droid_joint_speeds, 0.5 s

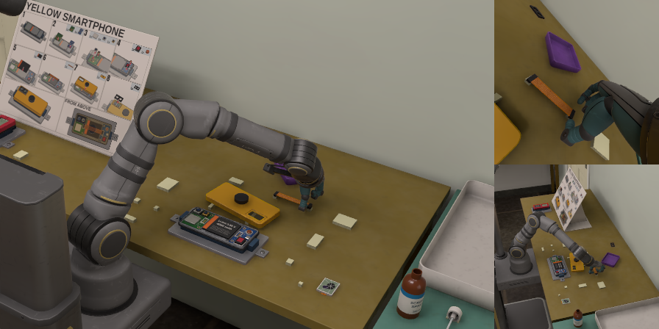R joints 17 26 -31 94 55 46 -74, 483 -274 16, 0 0 -100, 100 -4 0, 22, tips 14 15 91, 14 63 91, 6 37 62. Torso joints 384. Base. Camera -823 -794 991, 75 40 -53, 50 -87 6

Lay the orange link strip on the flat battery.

[0.01, 0.02, 0.01, 0.00, 0.02, -0.01, -0.02, 0.80, -0.001, 0.000, 0.000, 0.000, -0.007, -0.001, 0.000, 0.000, 0.000, 0.000, 0.000, 0.000, 0.000]
